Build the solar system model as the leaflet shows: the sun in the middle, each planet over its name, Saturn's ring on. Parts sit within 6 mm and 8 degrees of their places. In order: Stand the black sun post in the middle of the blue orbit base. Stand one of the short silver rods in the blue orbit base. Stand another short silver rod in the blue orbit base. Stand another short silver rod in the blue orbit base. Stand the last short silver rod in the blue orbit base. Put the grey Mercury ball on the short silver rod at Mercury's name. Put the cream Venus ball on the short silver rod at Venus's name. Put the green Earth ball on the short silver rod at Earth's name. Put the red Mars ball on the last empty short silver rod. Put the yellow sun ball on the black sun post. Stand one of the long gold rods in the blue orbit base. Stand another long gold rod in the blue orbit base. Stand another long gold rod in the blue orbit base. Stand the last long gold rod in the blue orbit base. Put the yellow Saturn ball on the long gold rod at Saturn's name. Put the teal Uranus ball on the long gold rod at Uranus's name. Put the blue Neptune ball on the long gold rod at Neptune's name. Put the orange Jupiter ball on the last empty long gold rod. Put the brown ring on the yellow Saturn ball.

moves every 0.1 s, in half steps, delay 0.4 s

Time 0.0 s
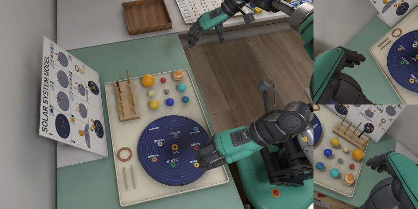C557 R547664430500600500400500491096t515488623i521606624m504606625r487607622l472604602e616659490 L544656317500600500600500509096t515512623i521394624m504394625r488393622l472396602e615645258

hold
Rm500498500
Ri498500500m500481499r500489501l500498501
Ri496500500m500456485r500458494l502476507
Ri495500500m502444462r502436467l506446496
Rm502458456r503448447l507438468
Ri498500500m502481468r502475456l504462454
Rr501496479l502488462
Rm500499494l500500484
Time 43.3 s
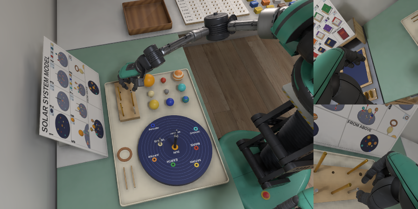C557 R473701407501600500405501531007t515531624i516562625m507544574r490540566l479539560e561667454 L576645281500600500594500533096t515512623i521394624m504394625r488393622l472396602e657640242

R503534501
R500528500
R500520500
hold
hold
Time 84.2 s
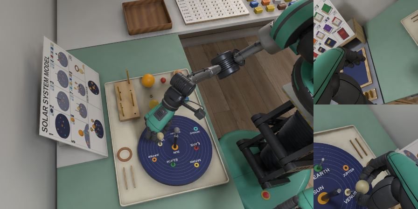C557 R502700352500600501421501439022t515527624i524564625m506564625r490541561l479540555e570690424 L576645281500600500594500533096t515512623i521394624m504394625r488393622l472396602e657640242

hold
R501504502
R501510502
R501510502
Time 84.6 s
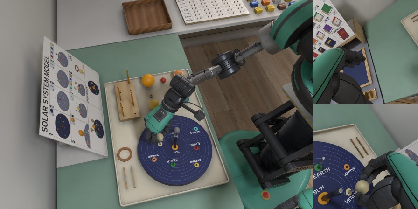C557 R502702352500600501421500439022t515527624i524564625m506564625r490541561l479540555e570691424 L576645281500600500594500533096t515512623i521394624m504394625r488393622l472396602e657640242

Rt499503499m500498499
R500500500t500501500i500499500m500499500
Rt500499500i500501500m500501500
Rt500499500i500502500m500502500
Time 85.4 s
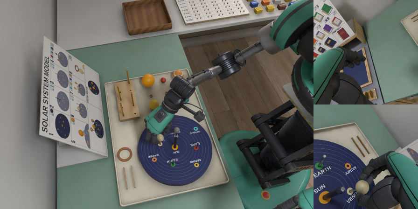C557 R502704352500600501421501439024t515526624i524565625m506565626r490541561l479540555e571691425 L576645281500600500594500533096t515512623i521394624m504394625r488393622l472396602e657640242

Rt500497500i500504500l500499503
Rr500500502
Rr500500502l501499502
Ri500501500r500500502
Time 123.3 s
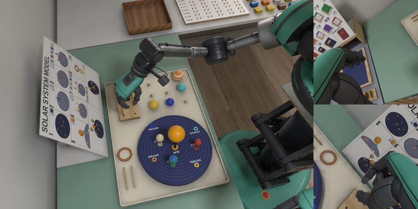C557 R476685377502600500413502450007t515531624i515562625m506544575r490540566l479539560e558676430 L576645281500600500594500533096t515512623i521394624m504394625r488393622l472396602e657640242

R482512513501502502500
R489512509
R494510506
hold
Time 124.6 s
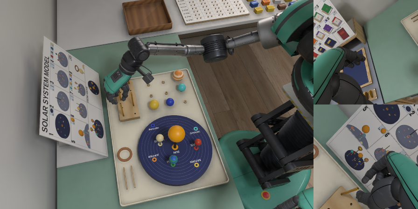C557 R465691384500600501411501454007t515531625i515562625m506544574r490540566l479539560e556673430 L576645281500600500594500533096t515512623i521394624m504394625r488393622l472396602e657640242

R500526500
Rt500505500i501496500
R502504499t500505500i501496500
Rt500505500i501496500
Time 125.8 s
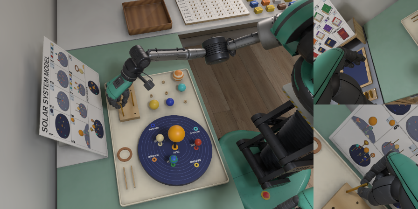C557 R466699385500600501411501454000t515539624i516556625m506544573r490541565l478539559e559677431 L576645281500600500594500533096t515512623i521394624m504394625r488393622l472396602e657640242

R504460495
R509470485
R522482467498496501500
R534488448498494501500
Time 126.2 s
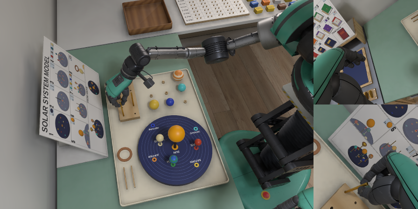C557 R466696385500600501411501454000t515540625i516556625m506544569r490541562l479540556e558675431 L576645281500600500594500533096t515512623i521394624m504394625r488393622l472396602e657640242

R549492430498490501500
R556492416498488501500
R563498407498484501500
R565498404497484502500
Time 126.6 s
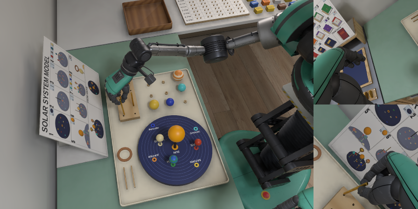C557 R467690382500600500412500453000t515540625i516556625m506544569r490541561l479540555e557674430 L576645281500600500594500533096t515512623i521394624m504394625r488393622l472396602e657640242

R565500404497484502500
R564502406498484501500
R559504412498486501500
R552504424498488501500
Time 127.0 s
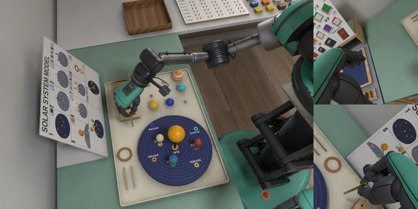C557 R478689366499600499416499446000t515540625i516556625m506544569r490541561l479540555e559678425 L576645281500600500594500533096t515512623i521394624m504394625r488393622l472396602e657640242

R540508440497492499500
R529508459
R516508476498498501500
R506504491
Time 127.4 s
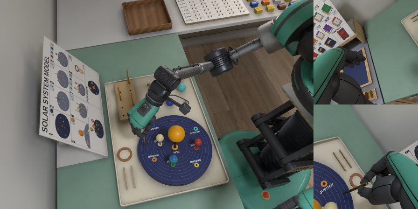C557 R490689347498600498422497437000t515540625i516556625m506544569r490541561l479540555e561681418 L576645281500600500594500533096t515512623i521394624m504394625r488393622l472396602e657640242

hold
hold
hold
R500508500502500499500
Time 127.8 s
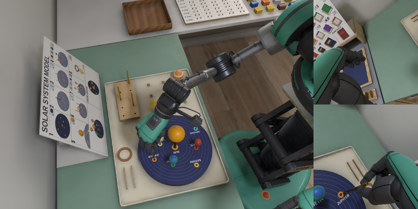C557 R496691338497600497425496435000t515540625i516556625m506544569r490541561l479540555e562682414 L576645281500600500595500533096t515512623i521394624m504394625r488393622l472396602e657640242

R500518500503500498500
R500518500503500498500
R501510502
R501504502
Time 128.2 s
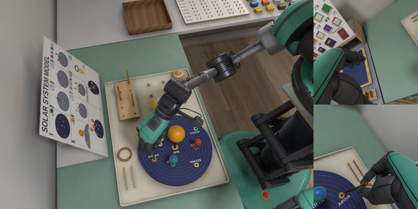C557 R496691337497600496425495434000t515540625i516556625m506544569r490541561l479540555e563683414 L576645281500600500594500533096t515512623i521394624m504394625r488393622l472396602e657640242

R500504500
R500504500
hold
hold
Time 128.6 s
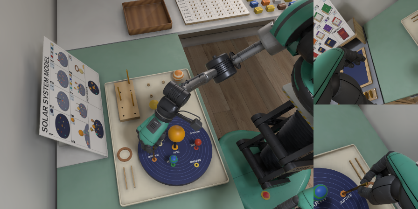C557 R496694337498600498425497434000t515540625i516556625m506544569r490541561l479540555e563683414 L576645281500600500594500533096t515512623i521394624m504394625r488393622l472396602e657640242

hold
R500504500
R502508499
R502512499
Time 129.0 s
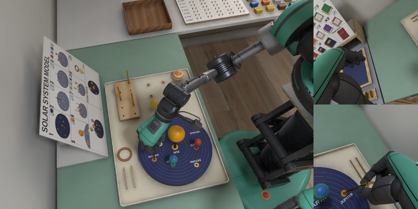C557 R497695338498600498425497434000t515540625i516556625m506544569r490541561l479540555e563683414 L576645281500600500594500533096t515512623i521394624m504394625r488393622l472396602e657640242

R500512500t500504499i500496499
Rt500501500i500499500
Rt500499500i500501500
Rt500499500i500501500
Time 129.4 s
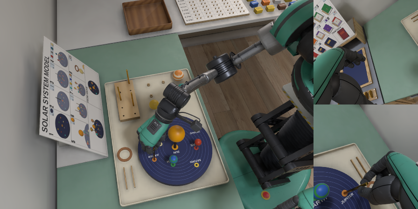C557 R497696337498600498425497434000t515540625i516556625m506544569r490541561l479540555e563684414 L576645281500600500594500533096t515512623i521394624m504394625r488393622l472396602e657640242

Rt500498500i500502500
Rt500498500i500503500
Rt500494500i499505500m500500501r500500501l500500501
Ri499503500m500500502r500500502l500500502
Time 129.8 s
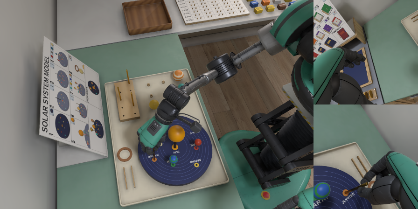C557 R497697337498600498425497434000t515538625i516557626m506544569r490541561l479540555e564684414 L576645281500600500594500533096t515512623i521394624m504394625r488393622l472396602e657640242

hold
Rm500500502r500500502l500500502
Rm500500502r500500502
Rm500500502
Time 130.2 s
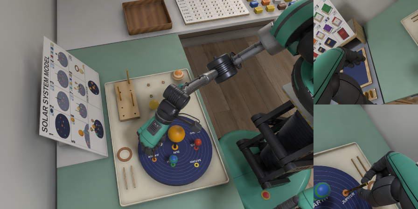C557 R497697337498600498425497434003t515535625i516561626m506544569r490541562l479540556e564684414 L576645281500600500594500533096t515512623i521394624m504394625r488393622l472396602e657640242

Rm500500502r500500502l500499501
Rm500500502r500499501
Rm500500502r500499501
Rl500500501
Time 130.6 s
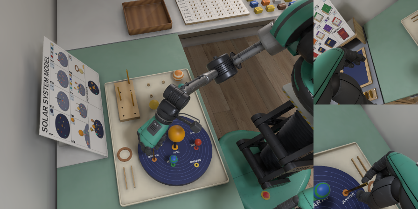C557 R497697337498600498425497434006t515532625i515562626m506544572r490541564l479540558e564684414 L576645281500600500594500533096t515512623i521394624m504394625r488393622l472396602e657640242

hold
hold
R500484500i500501500
R500468500
R500456500
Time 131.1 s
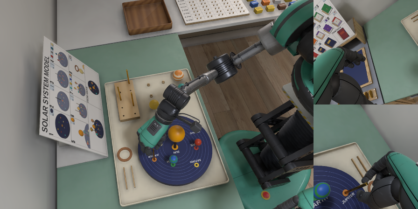C557 R497697337498600498425497434006t515532625i515562626m506544574r490540566l478539559e564684414 L576645281500600500594500533096t515512623i521394624m504394625r488393622l472396602e657640242

R500460504501500497500
R494470520
R485480540500502500500
R474490568500506500500
R467494588502506499500
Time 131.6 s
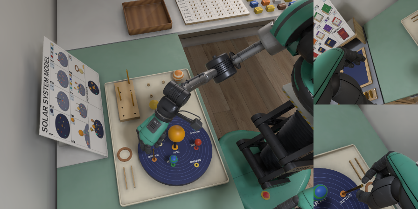C557 R496692337498600498425497434006t515532625i515562626m506544574r490540566l478539560e562682414 L576645281500600500594500533096t515512623i521394624m504394625r488393622l472396602e657640242

R462496603502508499500
R461498609502510499500
R458500611502512499500
R458500611502512499500
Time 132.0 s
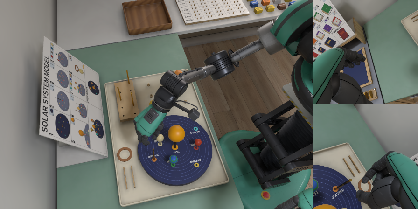C557 R494688345499600498424498436006t515532625i515562626m506544574r490540566l478539560e561681417 L576645280500600500594500533096t515512623i521394624m504394625r488393622l472396602e657640242

R458502611502510499500
R459504610502510499500
R464506598502508499500
R469508583502506499500
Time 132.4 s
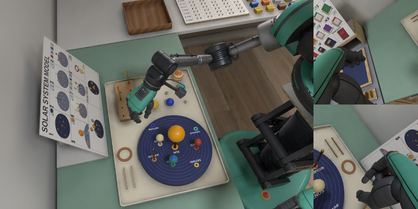C557 R486688366499600499419499441006t515532625i515562626m506544574r490540566l478539560e562681428 L576645281500600500594500533096t515512623i521394624m504394625r488393622l472396602e657640242

R478510560502504499500
R486510539
R494508520500502500500
hold
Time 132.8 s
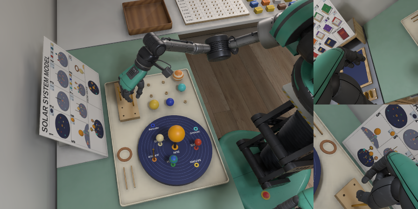C557 R478688387500600500416500446006t515532625i515562626m506544574r490540566l478539560e562679438 L576645281500600500594500533096t515512623i521394624m504394625r488393622l472396602e657640242

hold
hold
hold
hold
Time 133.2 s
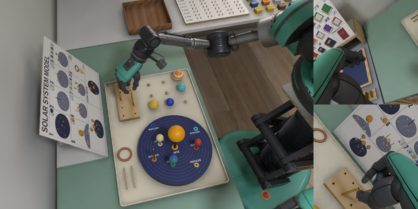C557 R475690397501600500415501448006t515532625i515562626m506544574r490540566l478539560e563679441 L576645281500600500594500533096t515512623i521394624m504394625r488393622l472396602e657640242

R501498497
hold
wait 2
R500510500
R500522500
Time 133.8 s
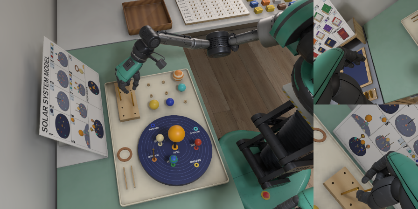C557 R475690397501600500414501448006t515532625i515562626m506544574r490540566l478539560e563679441 L576645281500600500594500533096t515512623i521394624m504394625r488393622l472396602e657640242

R501532502
R501534502t500505500i500496500
R501532502t500507500i500494500
R500526500t500507500i501494500
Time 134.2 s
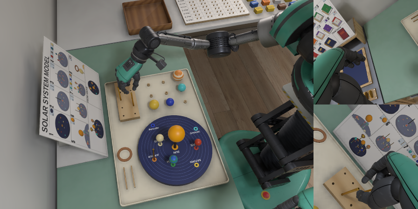C557 R475691396501600500414501448006t515532625i515562626m506544574r490540566l478539560e563679441 L576645281500600500594500533096t515512623i521394624m504394625r488393622l472396602e657640242

R500516500t500507499i501493499
Rt500506499i501494499
Rt501506498i501495498m500500499r500500499l501500499
Rt501506498i501495498m500500497r500500498l501500498
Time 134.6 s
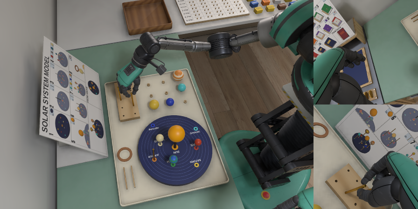C557 R475698397501600500414501448000t515537625i516558626m506544574r490540566l478539560e565681442 L576645281500600500594500533096t515512623i521394624m504394625r488393622l472396602e657640242

Rr500500497l501500497
Rm500500497r500500497
R500500500m500500497l500500498
R500492500
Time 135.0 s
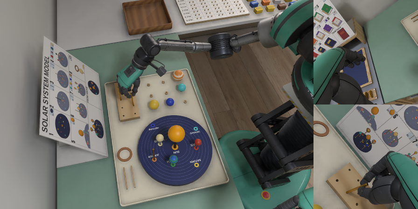C557 R475699397501600500414501448000t515539625i516556626m506544574r490540565l479539559e566682442 L576645281500600500594500533096t515512623i521394624m504394625r488393622l472396602e657640242

R500478500m500500498r500501498l500501498
R500464500
R500458500
R502452496
R506442494
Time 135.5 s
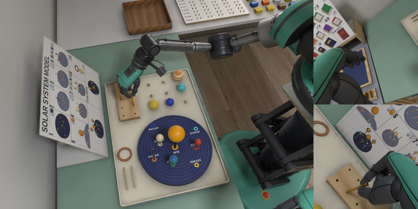C557 R475699397501600500414501448000t515539625i516556626m506544570r490540562l479539556e566682442 L576645281500600500594500533096t515512623i521394624m504394625r488393622l472396602e657640242

R516432483500498500500
R529420471500496500500
R543418452500492500500
R555422440500490500500
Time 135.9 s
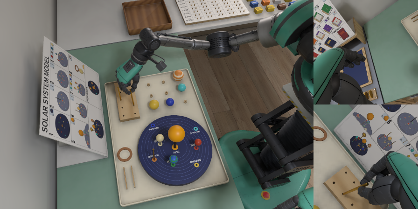C557 R475691396501600500414501448000t515539625i516556626m506544569r491541561l479540555e563679441 L576645281500600500594500533096t515512623i521394624m504394625r488393622l472396602e657640242

R562430433498490501500
R567436430498490501500
R570442426497488499500
R570448424499486498500
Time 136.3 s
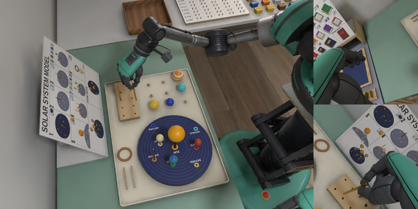C557 R480676391500600500416500446000t515539625i516556626m506544569r491541561l479540555e560675439 L576645281500600500594500533096t515512623i521394624m504394625r488393622l472396602e657640242

R572452423497486499500e485482467
R574456422498486501500e480470487
R576462421498484501500e478458502
R577472420498484501500e480460494
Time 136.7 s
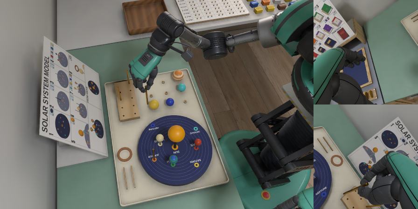C557 R493664377499600499420499440000t515539625i516556626m506544569r491541561l479540555e557673433 L576645281500600500594500533096t515512623i521394624m504394625r488393622l472396602e657640242

R579482418497484499500e488474477
R578494417497486499500e490482473
R576512421497486499500e495494473
R568534428498488501500
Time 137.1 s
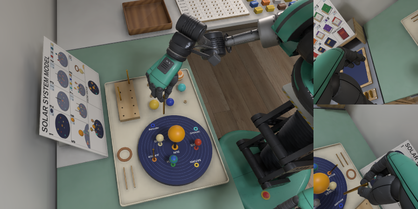C557 R507655361498600498426498432000t515539625i516556626m506544569r491541561l479540555e553668429 L576645281500600500594500533096t515512623i521394624m504394625r488393622l472396602e656640242

R558558438497488499500
R547580450497490499500
R536596464498492501500
R525606475498494501500
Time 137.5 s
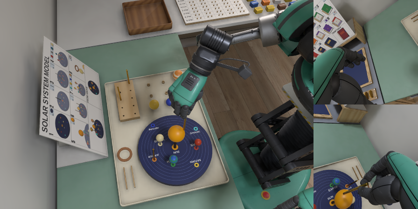C557 R523653344498600497433497425000t515539625i516556626m506544569r491541561l479540555e551663425 L576645280500600500594500533096t515512623i521394624m504394625r488393622l472396602e657640242

R515604486
R507594493500498500500
R503572498500498500500
R502552499
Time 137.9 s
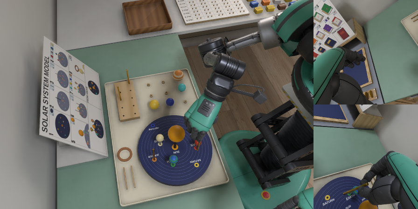C557 R533668333498600496439496421000t515539625i516556626m506544569r491541561l479540555e555671422 L576645280500600500594500533096t515512623i521394624m504394625r488393622l472396602e657640242

R501530502
R500512500498500501500
hold
R500500500
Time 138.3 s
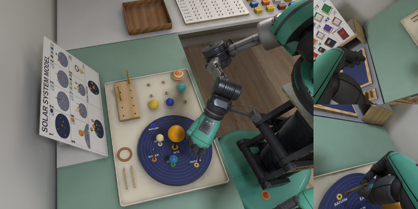C557 R535687331498600496441496420000t515539625i516556626m506544569r491541561l479540555e560680427 L576645281500600500594500533096t515512623i521394624m504394625r488393622l472396602e657640242

hold
hold
hold
R500508500502500499500
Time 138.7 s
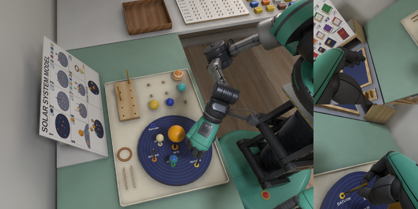C557 R535691331498600496441495420000t515539625i516556626m506544569r491541561l479540555e562681428 L576645281500600500594500533096t515512623i521394624m504394625r488393622l472396602e657640242

R500516500
R500518500502500499500
R500514500
hold
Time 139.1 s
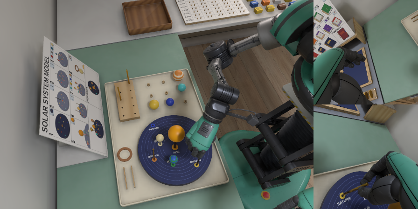C557 R535691331498600496441495420000t515539625i516556626m506544569r491541561l479540555e562681428 L576645281500600500594500533096t515512623i521394624m504394625r488393622l472396602e657640242

R500502500
Rt502505499
hold
hold
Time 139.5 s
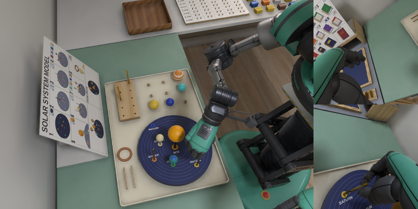C557 R535694331498600497441496420000t515539625i516556626m506544569r491541561l479540555e563682429 L576645281500600500594500533096t515512623i521394624m504394625r488393622l472396602e657640242

R500504500
R500510500501500497500
R501514502
R500512500t501504499i500496499
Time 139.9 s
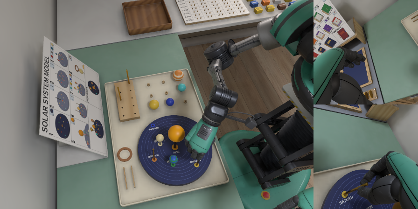C557 R535695331498600497441496420000t515539625i516556626m506544569r491541561l479540555e563682429 L576645281500600500594500533096t515512623i521394624m504394625r488393622l472396602e657640242

R500508500t500501500i500499500
Rt500499500i500501500
Rt500499500i500501500
Rt500498500i500502500
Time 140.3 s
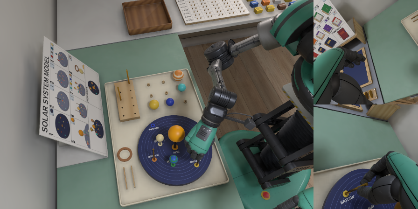C557 R535696331499600497441497420000t516539625i516556626m506544569r491541561l479540555e563683429 L576645281500600500594500533096t515512623i521394624m504394625r488393622l472396602e657640242

Rt500497500i500503500
Rt500493500i499505500m500500501r500500501l500500501
Rt500495499i499503499m500500502r500500502l500499502
Rr500500504l500498503
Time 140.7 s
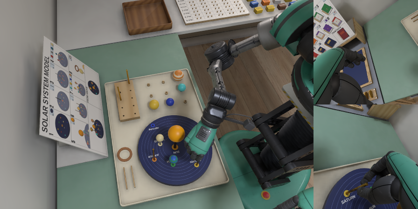C557 R535697331499600497441497420000t515538625i516558626m506544569r491541561l479540555e563683429 L576645281500600500594500533096t515512623i521394624m504394625r488393622l472396602e657640242

Rm500500502r500499503
Rm500500502r499500502l500500502
Rm500500502r499500502
Rm500500502l500500502
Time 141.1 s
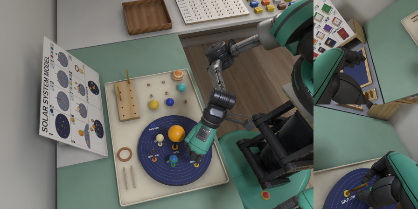C557 R535697331499600497441497420005t515533625i516561626m506544570r491541562l479540556e563683429 L576645281500600500594500533096t515512623i521394624m504394625r488393622l472396602e657640242

Rr500500501
Rm500500502
hold
R500490500i500501500
R500476500
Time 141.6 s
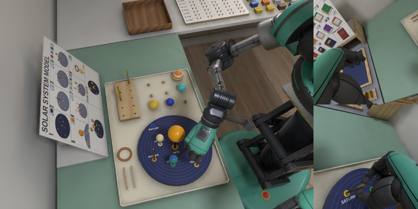C557 R535697331499600497441497420006t515532624i515562625m507544573r490540566l478539560e563683429 L576645281500600500594500533096t515512623i521394624m504394625r488393622l472396602e657640242

R500460500
R501450502
R494442506
R484436517500502500500
R466438533500506500500
